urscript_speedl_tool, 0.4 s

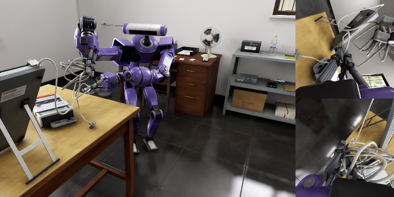R -283 293 990, 6 83 -56, -99 10 4, 8. L -303 406 1036, -69 9 -72, -6 -100 -7, 0. Camera 1376, 0 40 92, 100 -1 0

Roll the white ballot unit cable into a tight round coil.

speedl(in_tool([-0.021, 0.002, 0.039, -0.01, -0.09, 0.01]), a=5) # right
rq_move(244) # right
speedl(in_tool([0.009, -0.048, 0.008, 0.01, 0.02, 0.02]), a=5) # left
rq_move(255) # left
